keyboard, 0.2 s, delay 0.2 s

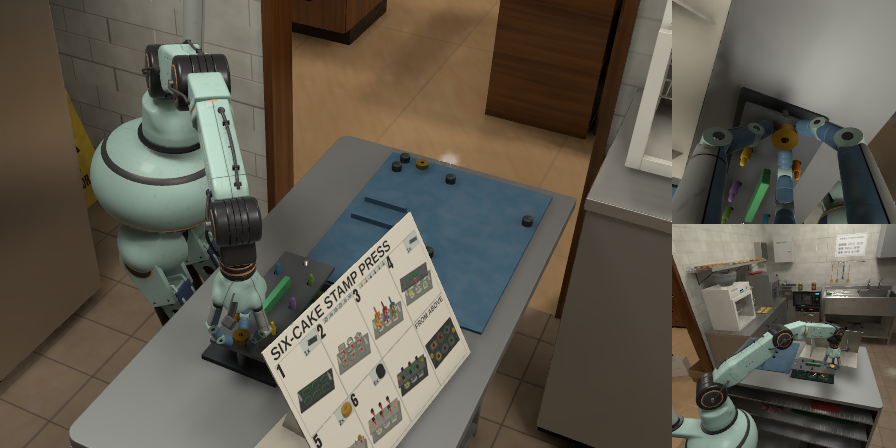R -146 1128 1145, -1 100 0, -81 -1 58, 30, tips 0 -22 145, 21 12 146, -19 13 145. Base. Camera 1211, 1 61 79, 100 -2 0

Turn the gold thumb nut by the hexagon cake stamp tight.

> q23 z4 middle -1 0 0
